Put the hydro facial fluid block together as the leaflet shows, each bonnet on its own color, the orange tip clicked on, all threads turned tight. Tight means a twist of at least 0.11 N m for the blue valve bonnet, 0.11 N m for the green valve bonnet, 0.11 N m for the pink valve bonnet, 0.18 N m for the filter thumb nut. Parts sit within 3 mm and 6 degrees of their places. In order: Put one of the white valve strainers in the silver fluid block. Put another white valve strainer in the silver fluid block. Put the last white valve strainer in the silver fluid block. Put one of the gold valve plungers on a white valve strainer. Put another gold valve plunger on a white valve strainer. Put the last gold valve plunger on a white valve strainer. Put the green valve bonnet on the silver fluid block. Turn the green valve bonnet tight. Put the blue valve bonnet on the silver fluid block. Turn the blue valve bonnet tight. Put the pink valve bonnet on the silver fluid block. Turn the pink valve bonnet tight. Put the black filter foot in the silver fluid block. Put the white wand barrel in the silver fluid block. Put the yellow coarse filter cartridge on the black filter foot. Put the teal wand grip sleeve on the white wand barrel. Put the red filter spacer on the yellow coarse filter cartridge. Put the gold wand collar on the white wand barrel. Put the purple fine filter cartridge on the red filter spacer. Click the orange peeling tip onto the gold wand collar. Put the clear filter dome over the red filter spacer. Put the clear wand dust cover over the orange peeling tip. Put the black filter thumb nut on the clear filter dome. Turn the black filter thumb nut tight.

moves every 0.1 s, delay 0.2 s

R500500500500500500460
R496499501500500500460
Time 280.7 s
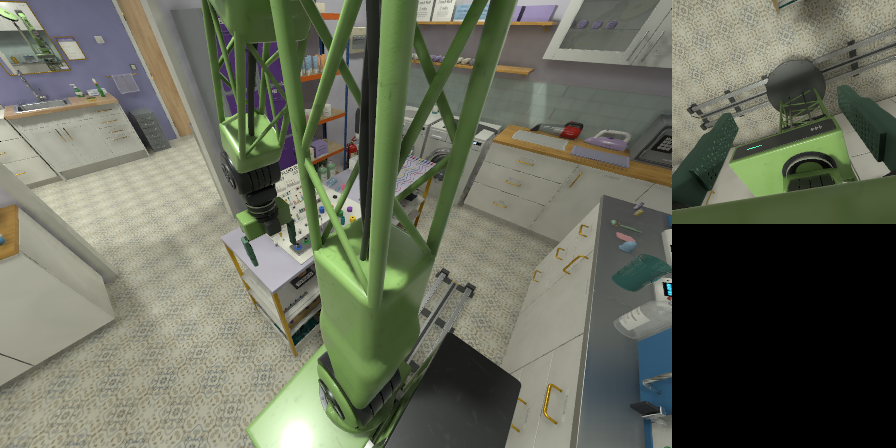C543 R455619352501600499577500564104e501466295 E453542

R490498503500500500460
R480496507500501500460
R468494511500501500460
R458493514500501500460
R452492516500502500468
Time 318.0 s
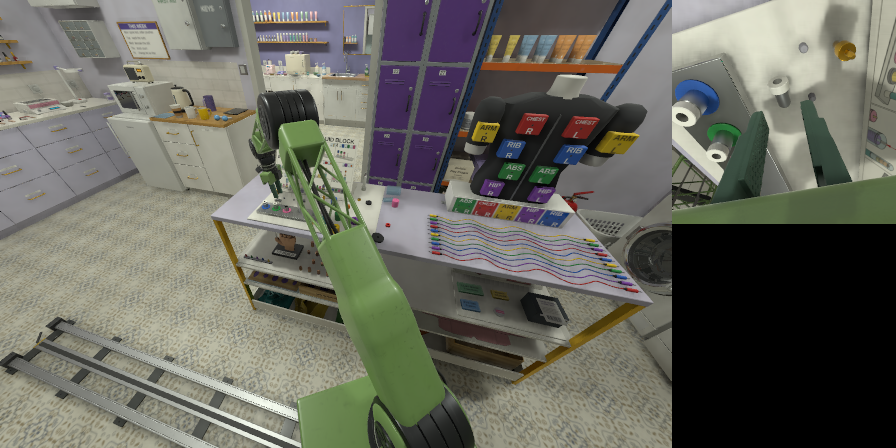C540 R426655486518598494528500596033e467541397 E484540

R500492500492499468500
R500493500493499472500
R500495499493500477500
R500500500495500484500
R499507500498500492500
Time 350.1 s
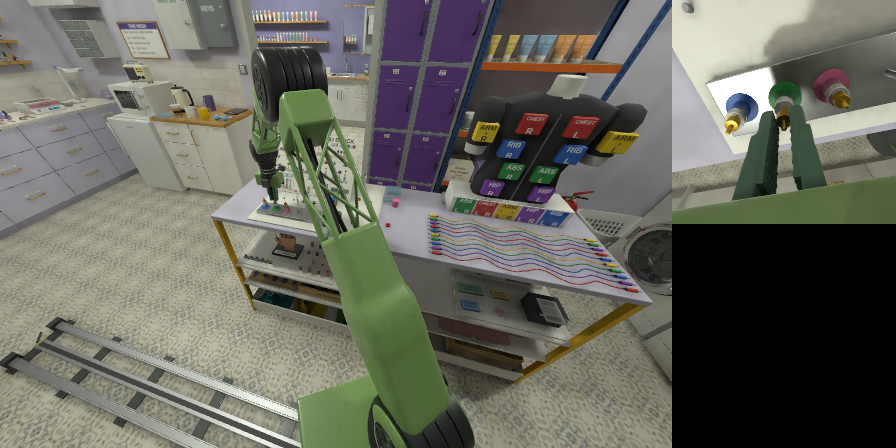C540 R426650466500600500596500472013e473521382 E484540

R500504500
R500507500
R500508500
R500506500500499500509
R500504500
hold
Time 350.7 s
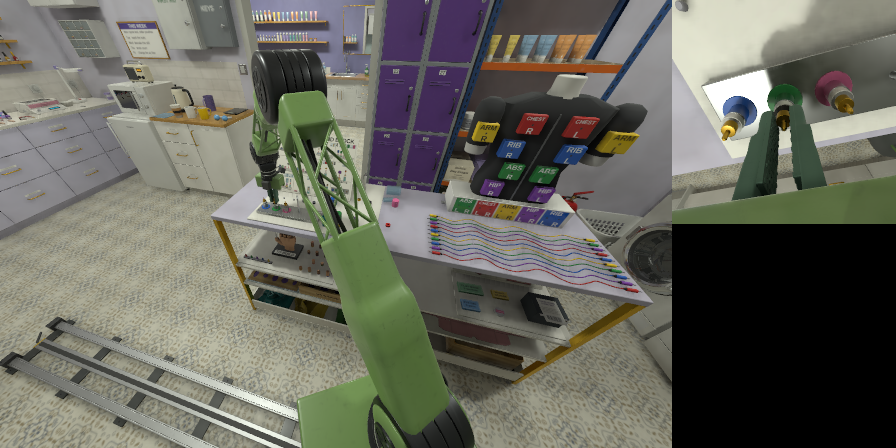C540 R426652466500600500596500472013e473522383 E484540

hold
R500499500
R500493500
R500485500
R502472500
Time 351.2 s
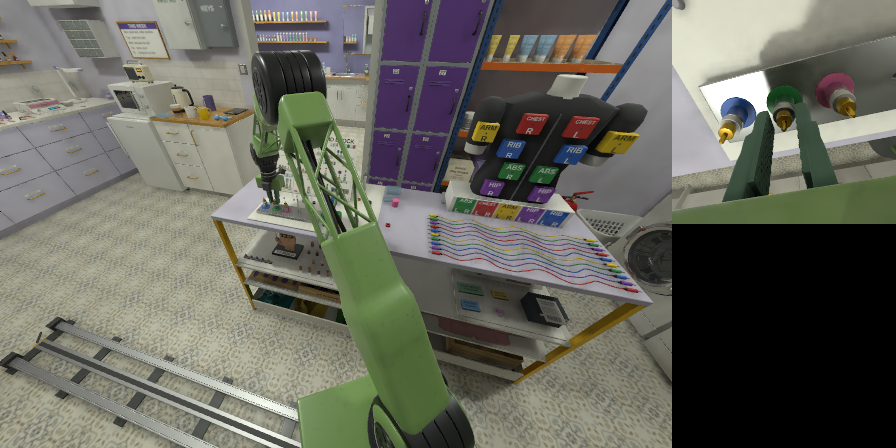C540 R427653466500600500596500473022e473522383 E484540

R506464499
R513468497
R518478496500497500526
R521487496500489500500
R524492495500481500500
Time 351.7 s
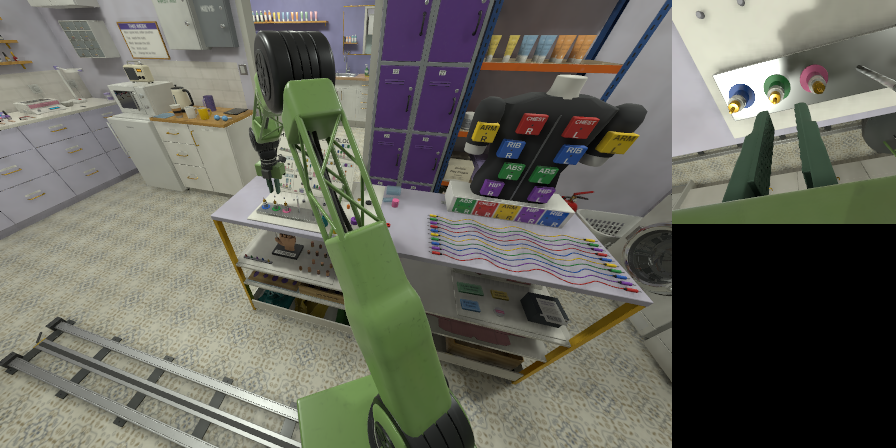C540 R430638465500600500596500474022e477515378 E484540

R529497494500477500500
R536499493500477500500
R545499491499475500500
R551500490499472499500
R554500489500470499500
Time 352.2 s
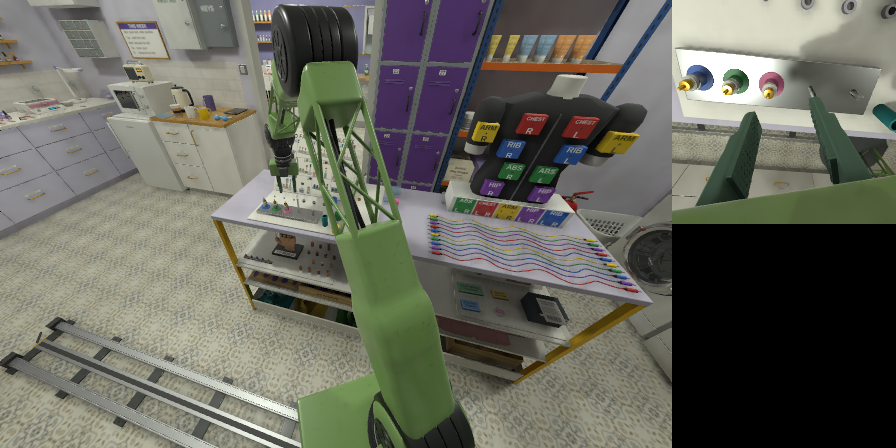C540 R447634462500600500599500512048e487508374 E484540

R554500489500470500500
R553500489500471500500
R551500490500472499500
R542499491500475499500
R533501493500479500500
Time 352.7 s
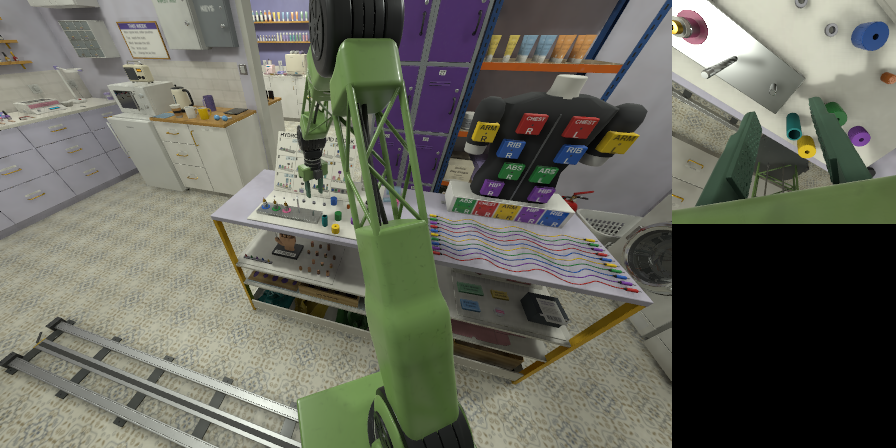C540 R477635455499600500578500563048e503500369 E484540

R526503495500479499500
R522504496500479499500
R520508496500487500500
R519515496499495500500
R515525497
